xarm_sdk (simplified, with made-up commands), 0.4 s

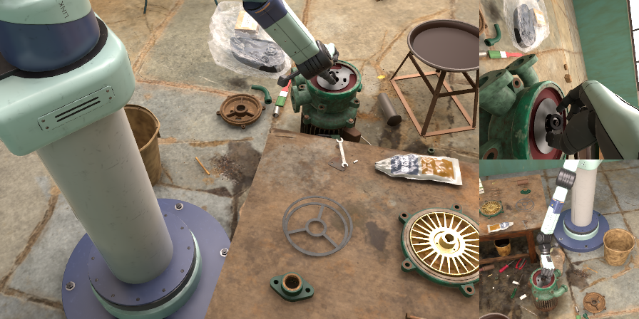R 704 80 315, 52 -15 -84, 42 90 10, 22, tips 15 21 125, 15 73 126, 6 43 74, -10 40 66, -22 39 60. Camera -54 -648 1187, 32 55 -77, 82 -57 -6
arm.set_servo_cartesian([704.0, 80.1, 314.9, 173.2, 31.9, 151.5])
arm.set_gripper_position(196)
arm.move_thumb(14.8, 20.7, 124.7)
arm.move_index(15.1, 72.6, 125.6)
arm.move_middle(5.9, 43.1, 74.5)
arm.move_ring(-9.5, 39.7, 65.6)
arm.move_little(-21.5, 39.3, 59.9)

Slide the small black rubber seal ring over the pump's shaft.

arm.set_servo_cartesian([705.4, 79.3, 315.1, 173.1, 31.7, 151.5])
arm.set_gripper_position(194)
arm.move_thumb(14.6, 20.7, 124.6)
arm.move_index(15.2, 72.1, 125.5)
arm.move_middle(5.8, 43.3, 73.7)
arm.move_ring(-9.6, 40.3, 65.2)
arm.move_little(-21.4, 39.3, 60.0)
